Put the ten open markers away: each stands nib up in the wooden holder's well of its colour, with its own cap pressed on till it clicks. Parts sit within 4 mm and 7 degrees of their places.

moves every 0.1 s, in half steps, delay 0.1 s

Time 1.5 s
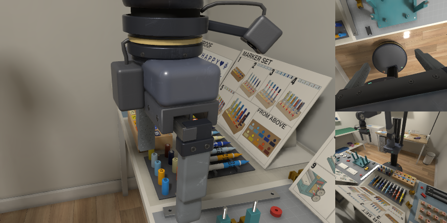C524 R502541305501600501538500407110e421455305

hold
B501503500
B505510499
R499500502 B509519497
B514529495
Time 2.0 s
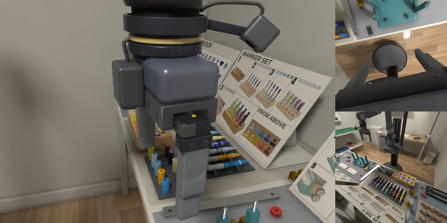C524 R502541307501600501538501407110e421455307

B518538494
B522544494
B525550493
B527556492
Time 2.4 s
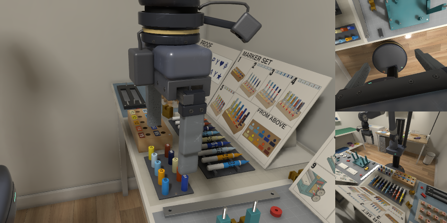C524 R503541325501600501536500407110e423455324

B528558491
B529559491
B529559491
B528557491
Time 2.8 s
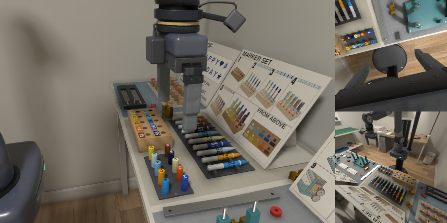C524 R506541350501600501533500406110e426455351

B527555492
B524549493
B521542494
B517535494
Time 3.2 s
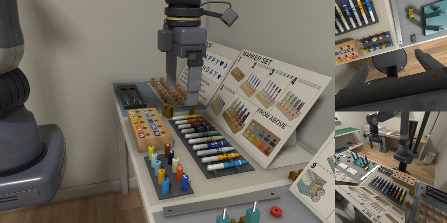C524 R509541373501600500531500405110e429455376

B512527496
B508518497
B504508499
hold
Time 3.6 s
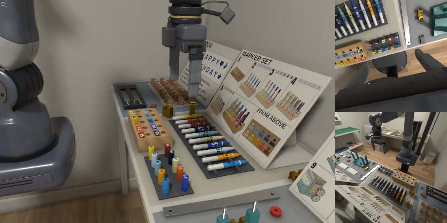C524 R511541383501600500530500405110e431455389

hold
hold
hold
R510516510499500504460
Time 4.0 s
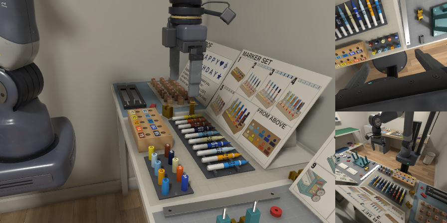C524 R511541383501600501530500405110e431455390

R524536522499500507460
R539558534497500510460
R547572543497500513460
R549578547496500515460
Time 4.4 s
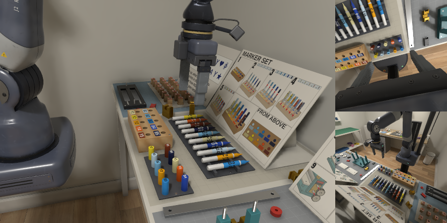C524 R517550389494600499530501405084e440458390

R550580550496500515460
R548582552496500512460
R547582550496500512464
R545580549496500512500
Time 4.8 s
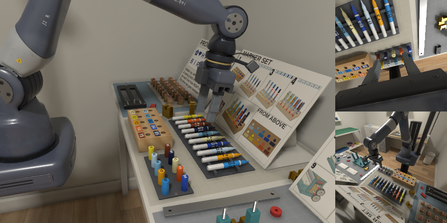C524 R528568400483598495530501405048e461469395

R544582551496500512500
R543584549497500510500
R539582547497500510500
R530564539497500507500
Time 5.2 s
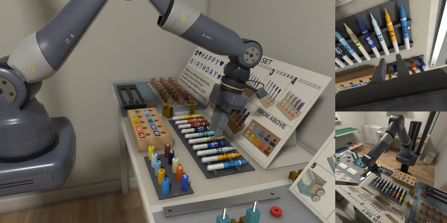C524 R537587411474596492530500405026e479485402

R520544526499500504500
R510522513
hold
hold
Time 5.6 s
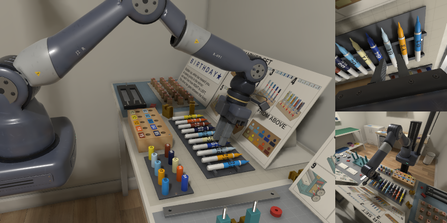C524 R541595416470595491530500405026e486498407

R498498499
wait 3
R497498498
hold
R498498499
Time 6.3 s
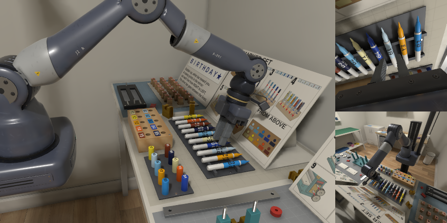C524 R541595416471595491530500405026e486497407

hold
R498498499
R498502499498500503500
R498508499497500507500
R498516499496500515500
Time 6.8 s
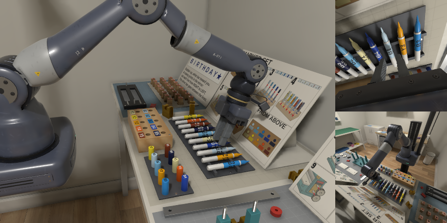C524 R541595416469595490530500404026e487498407

R497520498494502521500
R497520498494502521500
R496516499495500519500
R494516498497500513500
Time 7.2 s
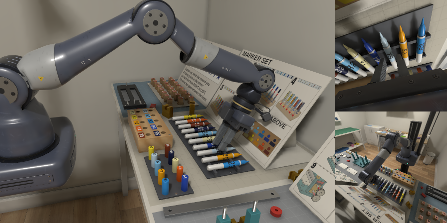C524 R541600416456589487529500404026e492509408

R497524498
R498522499
R498512499500500500500
hold
